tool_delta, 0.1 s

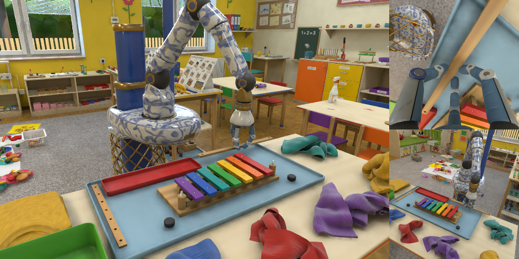R 183 421 987, -2 100 1, 52 2 -85, 23, tips 0 -22 147, 15 10 146, -15 11 145. Base. Camera 466, 0 34 94, 100 -1 0

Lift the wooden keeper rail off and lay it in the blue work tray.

R500501505500500500486t500506498i499497499m501497499 B500500500
